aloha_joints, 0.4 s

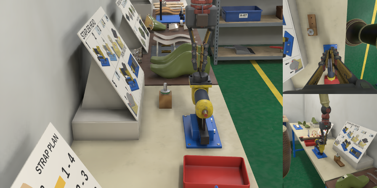R joints -5 39 0 126 2 14 -89, 496 41 982, 1 1 -100, -100 -2 -1, 8. Torso joints 398. Base. Camera 583 1171 1355, 8 -92 -39, -100 -7 -3
[-0.081, 0.682, -0.003, 2.206, 0.041, 0.240, -1.553, 0.06, 0.398, 0.000, 0.000, 0.000]

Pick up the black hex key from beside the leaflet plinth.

[-0.084, 0.697, 0.005, 2.198, 0.034, 0.223, -1.545, 0.07, 0.398, 0.000, 0.000, 0.000]
